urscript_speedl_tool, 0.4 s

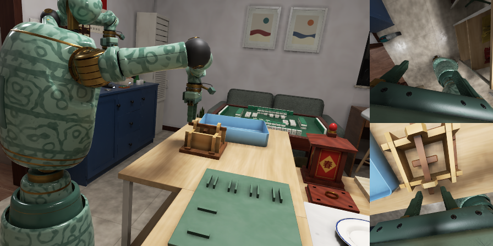R 53 263 1126, 1 100 0, -31 0 -95, 46. L -409 61 1472, 0 100 0, 64 0 -77, 110. Base. Camera 392, 2 25 97, 100 -9 0

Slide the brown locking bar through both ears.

speedl(in_tool([-0.031, 0.078, -0.167, 0.00, 0.00, 0.00]), a=5) # right
rq_move(149) # right
speedl(in_tool([0.000, 0.000, 0.000, 0.00, 0.00, 0.00]), a=5) # left
rq_move(0) # left
set_base([0.000, 0.000, 0.000])
